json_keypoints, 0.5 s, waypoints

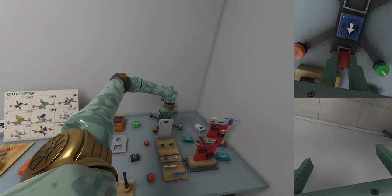R 398 -379 137, 0 0 -100, 0 100 0, 110. L 537 461 67, 0 0 -100, 92 -40 0, 19. Base. Head 60 26. Camera 157 80 501, 45 78 -44, 86 -50 0
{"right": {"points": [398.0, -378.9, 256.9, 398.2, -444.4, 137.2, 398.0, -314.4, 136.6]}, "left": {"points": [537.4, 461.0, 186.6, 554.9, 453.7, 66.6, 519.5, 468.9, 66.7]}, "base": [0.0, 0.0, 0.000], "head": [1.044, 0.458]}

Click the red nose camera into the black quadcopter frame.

{"right": {"points": [398.0, -379.5, 256.8, 398.0, -444.6, 136.9, 398.0, -314.6, 136.7]}, "left": {"points": [537.9, 461.1, 174.1, 547.2, 457.5, 54.1, 528.9, 465.4, 54.2]}, "base": [0.2, -0.3, -0.001], "head": [1.043, 0.458]}
